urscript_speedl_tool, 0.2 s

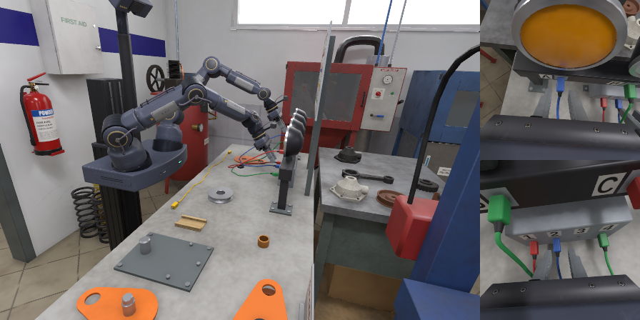R 181 413 1114, 55 82 -17, -31 0 -95, 29. L 258 310 1306, 55 82 -15, -27 0 -96, 29. Base. Camera 490, 2 36 93, 100 -4 0

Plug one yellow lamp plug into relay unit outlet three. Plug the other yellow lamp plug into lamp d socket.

speedl(in_tool([-0.029, 0.077, -0.163, -0.28, 0.01, 0.40]), a=5) # right
rq_move(188) # right
speedl(in_tool([-0.086, 0.001, -0.086, 0.21, 0.01, -0.31]), a=5) # left
rq_move(189) # left
set_base([0.000, 0.000, 0.00])
